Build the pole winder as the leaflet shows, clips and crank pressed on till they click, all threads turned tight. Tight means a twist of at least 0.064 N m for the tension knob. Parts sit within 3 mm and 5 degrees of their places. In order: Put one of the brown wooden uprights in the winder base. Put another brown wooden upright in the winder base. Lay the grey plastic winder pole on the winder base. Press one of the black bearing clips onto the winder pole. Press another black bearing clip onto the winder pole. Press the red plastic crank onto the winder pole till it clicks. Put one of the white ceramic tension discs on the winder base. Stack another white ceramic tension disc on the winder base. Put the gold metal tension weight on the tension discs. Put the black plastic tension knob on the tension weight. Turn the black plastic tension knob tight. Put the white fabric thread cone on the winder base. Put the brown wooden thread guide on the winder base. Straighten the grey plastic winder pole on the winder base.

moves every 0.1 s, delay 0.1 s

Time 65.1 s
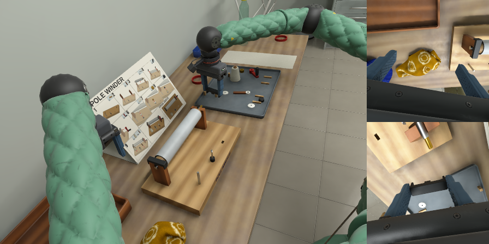C539 R507640461501600499423501563064e619600517 L434615353500600500569500572110e488587242

R464492466500484501500
R472501474500488501500
R485510486500493501500
R495514495500497501500
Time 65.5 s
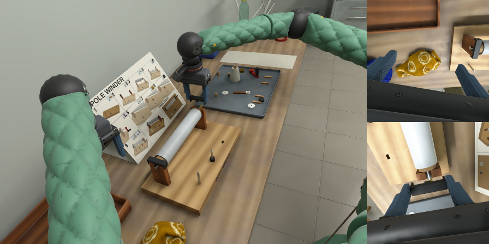C539 R494640450501600500413501549064e607600510 L434615353500600500569500572110e488587242

R501510499
hold
hold
R501498500
